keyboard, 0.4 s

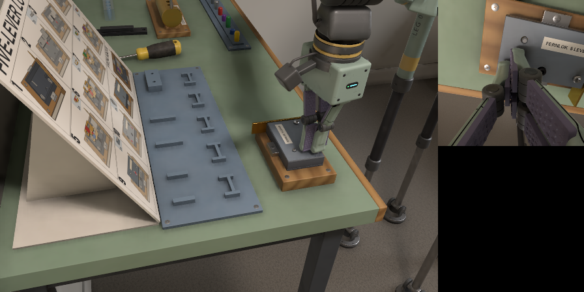R 159 406 515, -1 100 -1, -42 0 91, 0. Camera 467, 2 63 77, 100 -3 0

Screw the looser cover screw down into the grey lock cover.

> d4 s1 e48
